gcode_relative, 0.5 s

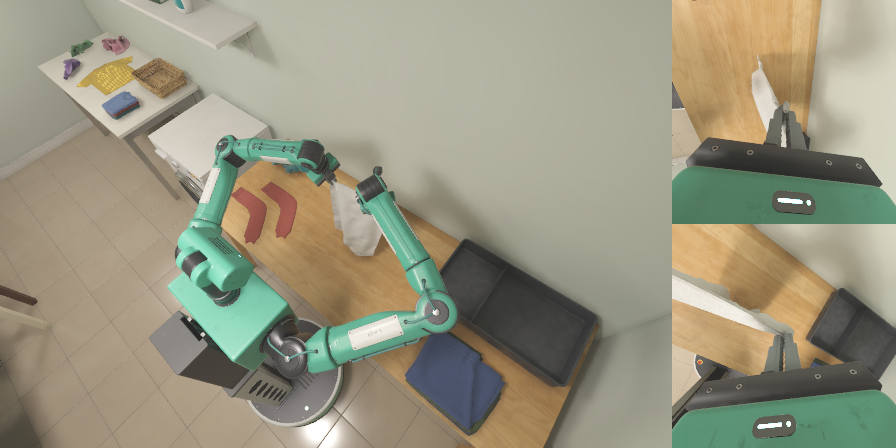R 598 -150 489, 34 0 -94, 63 -74 22, 4. L 594 84 491, 34 -1 -94, 92 -18 34, 7. Base. Camera 71 -497 1415, 35 40 -84, 66 -75 -8

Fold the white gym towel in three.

T1 G91 G1 X0.0 Y0.0 Z0.0 A0.0 B0.0 C0.0 S0.5
T2 G91 G1 X0.0 Y0.0 Z0.0 A0.0 B0.0 C0.0 S4.7
